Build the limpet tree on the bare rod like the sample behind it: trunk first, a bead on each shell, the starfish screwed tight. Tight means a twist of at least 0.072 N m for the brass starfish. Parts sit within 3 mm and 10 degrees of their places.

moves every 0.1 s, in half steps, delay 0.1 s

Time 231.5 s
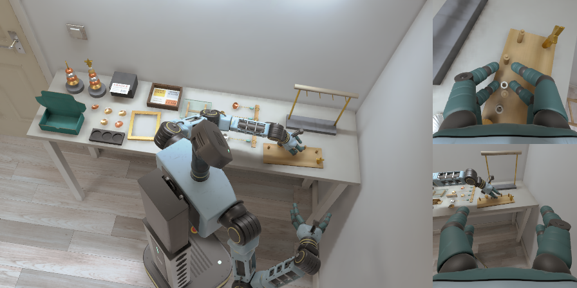C557 R614833387526534590596500472112t519434631i519566631m481566631r481434631e556877332 L629892500566574514522499402016t519516631i519484631m481483631r481515631e517851503

Lt500494498i500509496m500509497r500490496
Lt500499500i500503499m500502500r500497499
Lt500496499i500507498m500507498r500492497
Lt500494498i500510497m500513495r500487495
Lt500492497i500511496m500515494r500485494
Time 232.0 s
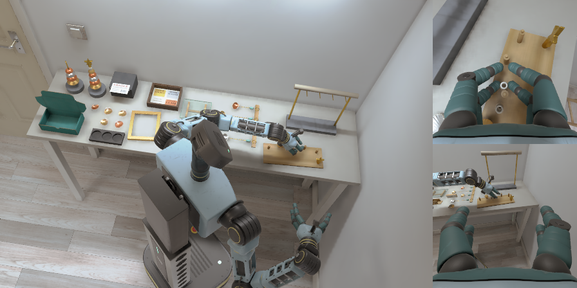C557 R614833387526534590596500472112t519434631i519566631m481566631r481434631e556877332 L629892500566574514522499402005t519512630i519491629m481485630r481512630e517851503

Lt500504502i500493503m500500501r500502501
Lm500500501r500503501
Lt500505502r500503501
Lr500502501
hold
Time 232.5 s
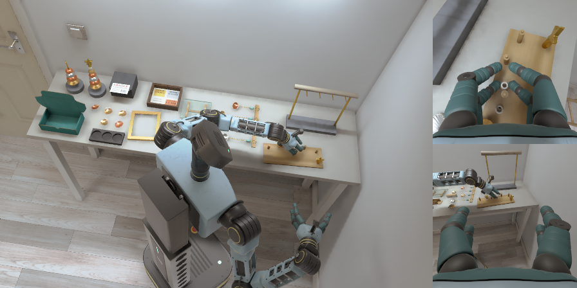C557 R614833387526534590596500472112t519434631i519566631m481566631r481434631e556877332 L629892500566574514522500402011t519514631i519487631m481485631r481515631e517851503

L496500501r500499500
hold
hold
hold
L498488502m500501500r500498499
L498472502t500497499i500505498m500506498r500493497
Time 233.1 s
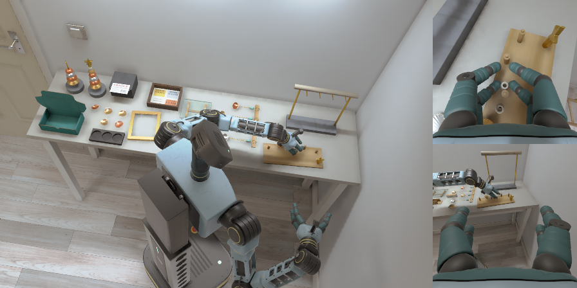C557 R614833387526534590596500472112t519434631i519566631m481566631r481434631e556877332 L629892500566574514522499402012t519514631i519486631m481485631r481515632e517851503

L493448505500498500500t500493497i500511495m500512495r500487495
L486424511t500490496i500516493m500517493r500483493e497470524
L468406526500494500500
L451394543500490500500i500507497m500516493
L433398562500484500500t500502501i500498502m500507498r500494498
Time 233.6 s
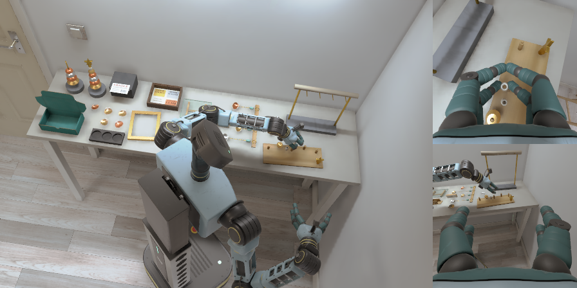C557 R614833387526534590596500472112t519434631i519566631m481566631r481434631e556877332 L627880502566574516524500403000t519508628i519496627m481488631r481512630e516848507

L420404576500480500500t500504502i500495503m500504499r500496499
L412410583500480500500i500496502e437470553
L408414586500478500500t500501500i500499500m500507497r500493497e433466552
L405416587500478502500t500501501i500495502m500502500r500499500
L405416587500478502500
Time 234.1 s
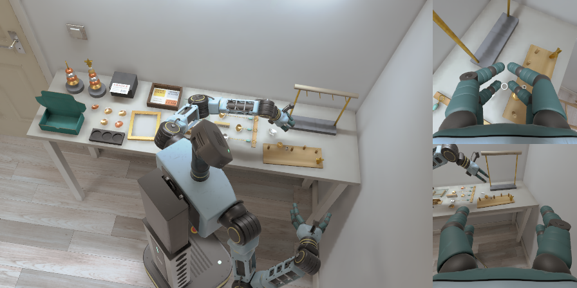C557 R614833387526534590596500472112t519434631i519566631m481566631r481434631e556877332 L611862517564573524536499407003t519511630i519492629m481487631r481513631e505842517

L405416587500478502500
L406418585500478502500m500503499
L408420584500480500500r500497499
L415424577500480500500m500504499
L430438564500484500500r500496499e454468517
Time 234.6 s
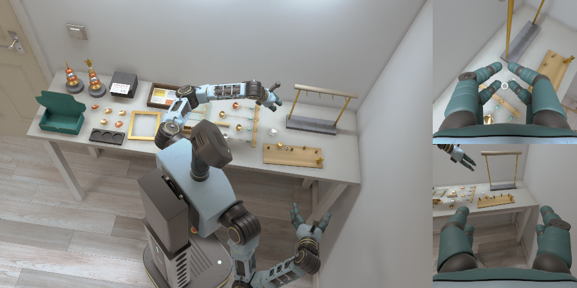C557 R614833387526534590596500472112t519434631i519566631m481566631r481434631e556877332 L594846534560574532548499412008t519512631i519488631m481486632r481514632e492836524

L448452549500488500500m500504499
L468470530
Lm500504498r500495499
hold
Lm500505498
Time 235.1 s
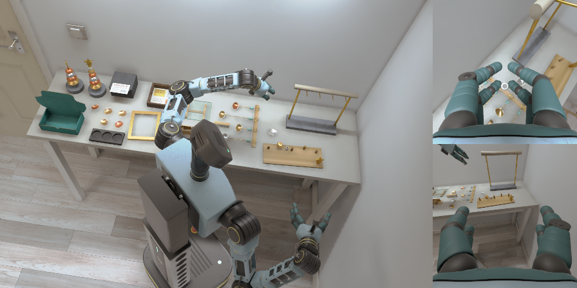C557 R614833387526534590596500472112t519434631i519566631m481566631r481434631e556877332 L586839542557574536554499416008t519512631i519488631m481487632r481513632e485832526

L496498499r500495498
hold
hold
Lm500506498r500495498 B499503506
B497508516
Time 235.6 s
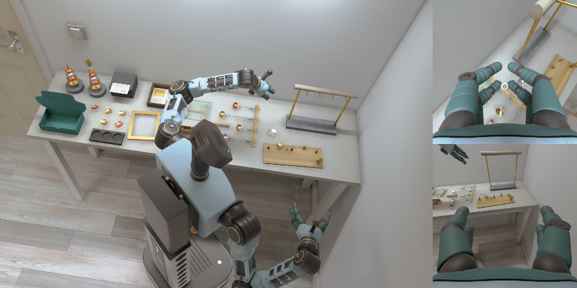C557 R614833387526534590596500472112t519434631i519566631m481566631r481434631e556877332 L585839542557574536554499416008t519512631i519488631m481487631r481513632e485831526

Lr500494498 B494514528
L491500504500500500500 B491520538
Lm500507498 B489525548
B487530557
Lr500494497 B485533565
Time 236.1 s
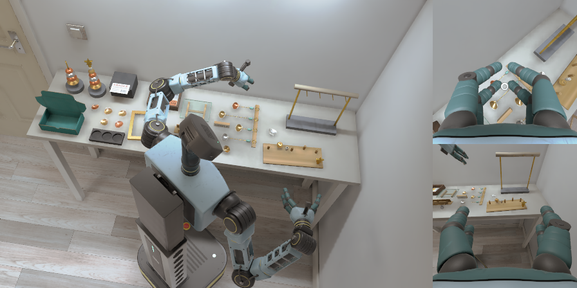C557 R604833411512534593599500488112t519434631i519566631m481566631r481434631e555877348 L551839559551574545567500425008t519512631i519488631m481487631r481513632e454831528

Lm500507497 B483536572
Lr500493497 B482538576
B482539579
B481540580
B481540579
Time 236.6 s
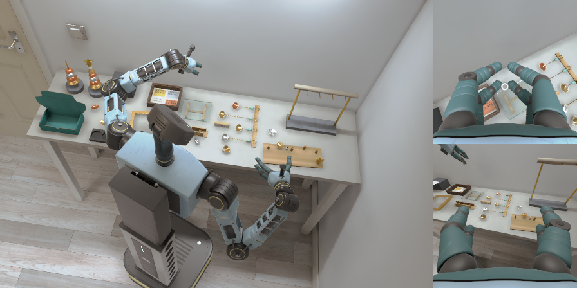C557 R576833450485534593599500516112t519434631i519566631m481566631r481434631e547877375 L484839577536574557585499447008t519512631i519488631m481487631r481513631e400831520

B482539577
B483536573
Lr500492498 B484534567
B486530560
Lm500507498 B488526552
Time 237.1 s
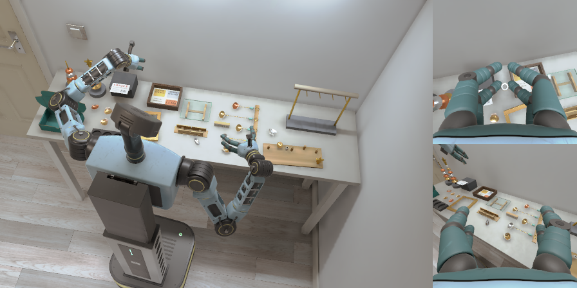C557 R541833476462534586591500541112t519434631i519566631m481566631r481434631e534877397 L420839576520574564596499471008t519512631i519488631m481487631r481513631e354831499

Lr500492497 B491521542
Lm500508497 B493516531
B496510520
B498505509
hold
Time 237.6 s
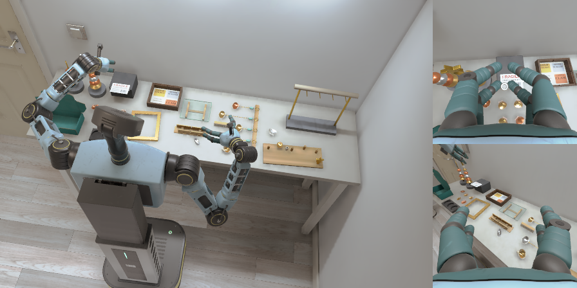C557 R526833484453534581587500550112t519434631i519566631m481566631r481434631e527877404 L395839571514574566598499481008t519512631i519488631m481487631r481512631e338831488

L504498499
Lm500509497
hold
hold
L484492499500496500500
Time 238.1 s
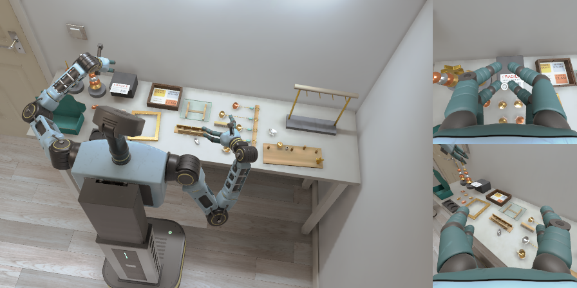C557 R527833484453534581587500550112t519434631i519566631m481566631r481434631e527877404 L396839571513574566598500481008t519512631i519488631m481487631r481512631e337831488

L469484500500492500500
L443468501500486500500
L420456503500482500500m500509496
L399446507502478500500r500492496
L386444508502474500500
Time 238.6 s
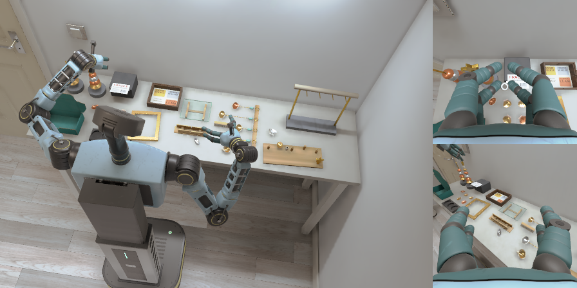C557 R527833484453534581587500550112t519434631i519566631m481566631r481434631e527877404 L387834571509574567599499488008t519512631i519488631m481488631r481513631e335830486

L387452512500476500500r500491496
L390464519500478500500m500509497
L396488530500480500500e484486487
L398512541500480502500r500491497e488490489
L398534551500480502500e493500493
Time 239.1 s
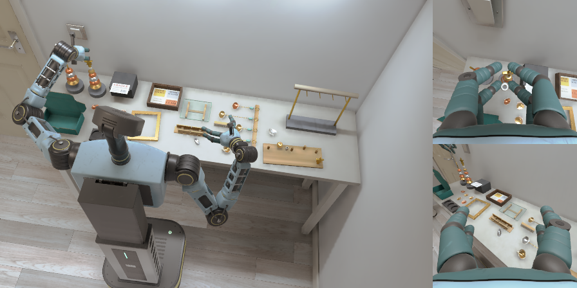C557 R527833484453534582587500550112t519434631i519566631m481566631r481434631e527877404 L365827575499574567600499503008t519512631i519488631m481488631r481513631e331826483

L400544554500480502500
L411546548502484500500
L427544539502488500500r500490497
L439540529
L449536521
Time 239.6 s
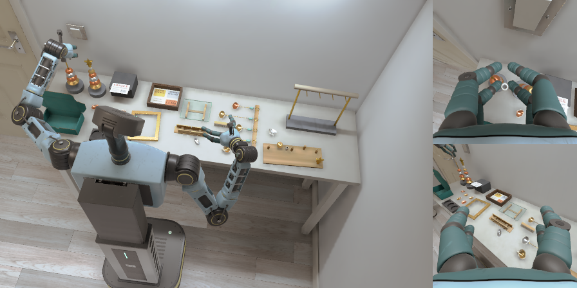C557 R527833484453534581587500550112t519434631i519566631m481566631r481434631e527877405 L347835585491574567599499514008t519512631i519488631m481488631r481513631e330827482

L458532516m500510496
L465528511500498502500
L476520506
Lr500490496
L496504499
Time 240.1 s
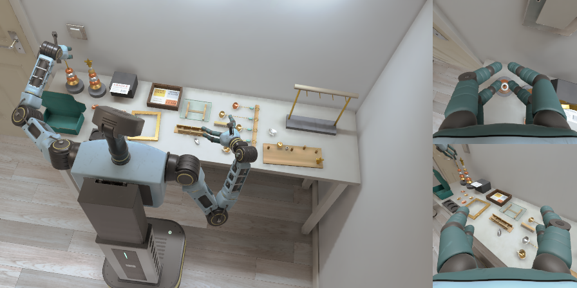C557 R527833484453534581587500550112t519434631i519566631m481566631r481434631e527877405 L340841588490574566599500515008t519512631i519488631m481488631r481512631e330828482

hold
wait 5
L503498496
hold
L503498496
Lr500490495
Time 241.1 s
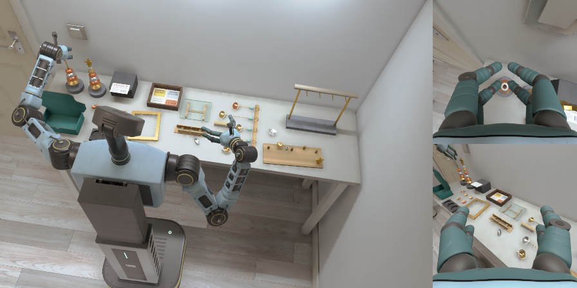C557 R527833484453534581587500550112t519434631i519566631m481566631r481434631e527877405 L340842588490574566599500515008t519512631i519488631m481488631r481512631e330828482

Lm500511495
hold
hold
hold
L502502502
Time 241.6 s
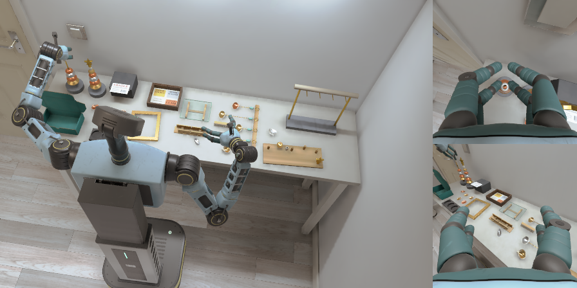C557 R527833484453534581587500550112t519434631i519566631m481566631r481434631e527877405 L340842588490574566599500515008t519512631i519488631m481488631r481513631e330828482

L501506506m500510496r500489496
L501512506
L499514504
L500520500
L500526498
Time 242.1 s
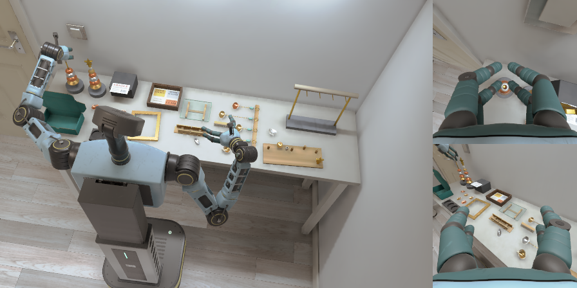C557 R527833484453534581587500550112t519434631i519566631m481566631r481434631e527877405 L340844589490574566599500515008t519512631i519488631m481488631r481513631e331829482

L500542498
L500554498
L500558498
L500552498
L500542498
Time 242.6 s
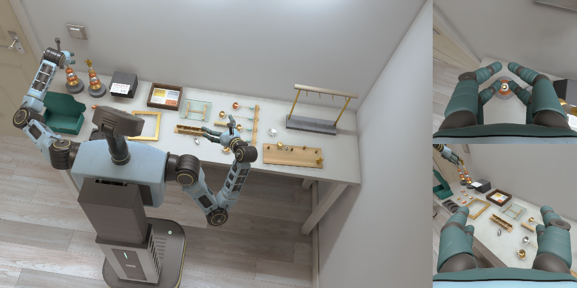C557 R527833484453534581587500550112t519434631i519566631m481566631r481434631e527877405 L340853590490574566599500515008t519512631i519488631m481488631r481512631e330832481

L500530498t500506500i500494500m500504497r500495498
Lt500510500i500491500m500499498r500500498
Lm500497498r500502498
L501502496m500496499r500503499
Lm500496499r500504499
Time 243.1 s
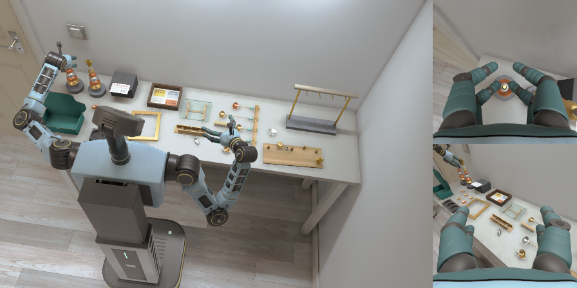C557 R527833484453534581587500550112t519434631i519566631m481566631r481434631e527877405 L340858590490574566599500515026t519521631i519480631m481485629r481514629e330834480

Lm500495501r500506501
Lm500495502r500506502
hold
hold
L503494484
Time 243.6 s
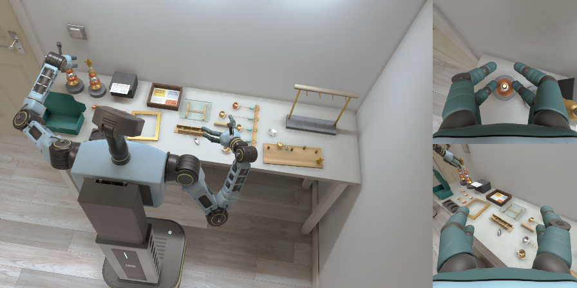C557 R527833484453534581587500550112t519434631i519566631m481566631r481434631e527877405 L340858589490574566599500515027t519522631i519479631m481479631r481520631e330834480

L505490466e478492477
L508482440e461486458
L512474419e450480441
L524470399500502500500e446476430
L540470390500504498500t500505500i500494500m500494500r500506500e449468429
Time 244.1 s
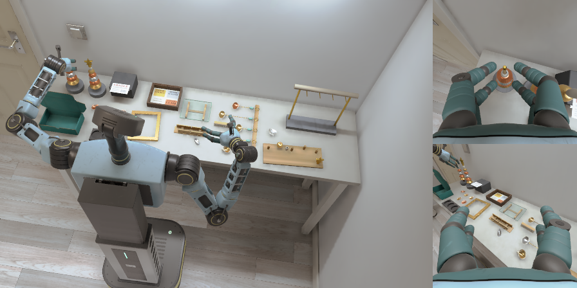C557 R527833484453534581587500550112t519434631i519566631m481566631r481434631e527877404 L342854579489574567599500515027t519522631i519479631m481479631r481521631e323831472

L566480403500508500500t500508500i500492500m500492500r500509500
L590492424498514500500
L613506453498518500500
L629516475498522500500t500501500m500498500
L637522488498524500500
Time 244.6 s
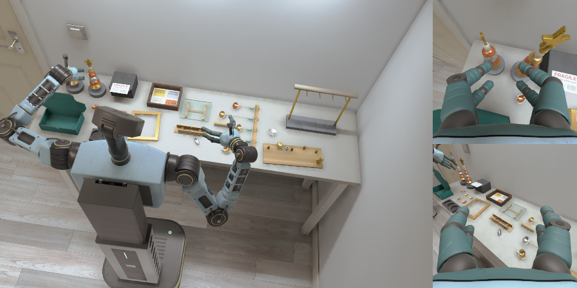C557 R527833484453534581587500550112t519434631i519566631m481566631r481434631e527877405 L359853565495573568600500507042t519530631i519471631m481471631r481530631e319830467

L640522493500524500500
L642522493500524498500
L642522495500524498500e554532558
L642524495500524498500
L639524497500524500500
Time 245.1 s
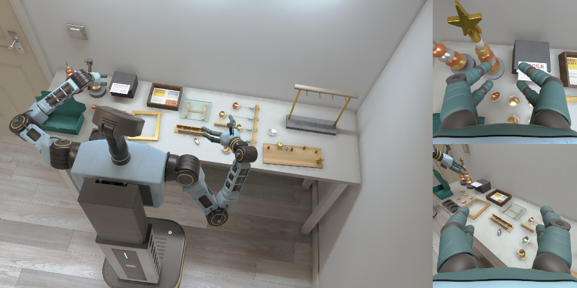C557 R527833484453534582587500550112t519434631i519566631m481566631r481434631e527877405 L384857565505574567600500493043t519530631i519471631m481471631r481530631e327836475

L640524495500524500500
L639522497500524500500
L633522496500524498500e572522547
L623520496500522498500e571516543
L601516495502518498500
